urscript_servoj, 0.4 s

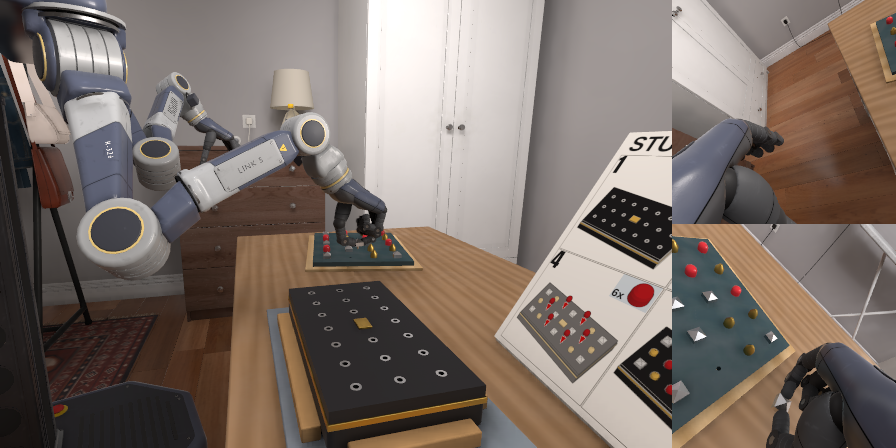R joints 74 38 -61 100 32 -78 5, 503 -388 60, 0 0 -100, 99 -12 0, 4, tips 17 32 107, 19 58 108, 6 43 65, -10 40 58, -21 40 53. L joints -59 59 65 135 -45 -108 -47, 401 174 194, 0 -1 -100, -100 0 0, 96, tips 15 12 123, 21 -106 124, 4 -106 125, -13 -107 122, -28 -104 102. Torso joints 454. Base. Camera 108 -942 248, 51 83 -21, 85 -52 0
servoj([1.2900, 0.6576, -1.0674, 1.7487, 0.5630, -1.3558, 0.0912]) # right
rq_move(244) # right
set_thumb([0.017, 0.032, 0.107]) # right
set_index([0.019, 0.058, 0.108]) # right
set_middle([0.006, 0.043, 0.065]) # right
set_ring([-0.010, 0.040, 0.058]) # right
set_little([-0.021, 0.040, 0.053]) # right
servoj([-1.0226, 1.0224, 1.1299, 2.3480, -0.7785, -1.8868, -0.8227]) # left
rq_move(0) # left
set_thumb([0.015, 0.012, 0.123]) # left
set_index([0.021, -0.106, 0.124]) # left
set_middle([0.004, -0.106, 0.125]) # left
set_ring([-0.013, -0.107, 0.122]) # left
set_little([-0.028, -0.104, 0.102]) # left
set_torso([0.454])
set_base([0.000, 0.000, 0.0000])

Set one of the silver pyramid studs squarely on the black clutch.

servoj([1.4671, 0.7257, -0.9841, 1.6821, 0.7322, -1.3783, -0.1141]) # right
rq_move(255) # right
set_thumb([0.018, 0.035, 0.103]) # right
set_index([0.020, 0.051, 0.104]) # right
set_middle([0.007, 0.044, 0.064]) # right
set_ring([-0.010, 0.041, 0.057]) # right
set_little([-0.021, 0.041, 0.052]) # right
servoj([-1.0230, 1.0211, 1.1322, 2.3477, -0.7761, -1.8852, -0.8224]) # left
set_base([0.000, 0.000, -0.0004])
